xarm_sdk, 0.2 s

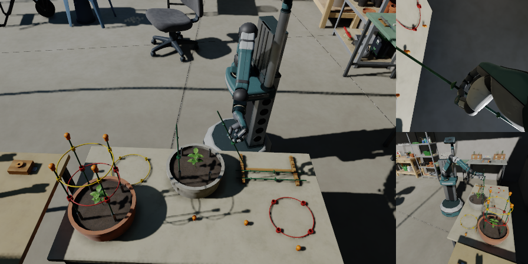R 334 675 981, 73 47 -50, -40 88 25, 0, tips 18 38 106, 19 53 108, 6 45 63. Base. Camera 664 1487 1911, -15 -69 -71, -98 20 2
arm.set_servo_cartesian([334.0, 675.0, 980.5, 153.6, 56.0, -177.9])
arm.set_gripper_position(0)
arm.move_thumb(17.6, 37.7, 105.8)
arm.move_index(19.0, 52.7, 107.8)
arm.move_middle(6.3, 44.6, 63.0)
base.move(0.0, 0.0, 0.0)

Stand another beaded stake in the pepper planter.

arm.set_servo_cartesian([373.4, 683.9, 1004.7, 157.6, 65.9, -174.3])
arm.set_gripper_position(2)
arm.move_thumb(17.8, 42.0, 104.0)
arm.move_index(19.7, 48.3, 104.5)
arm.move_middle(6.3, 44.6, 62.9)
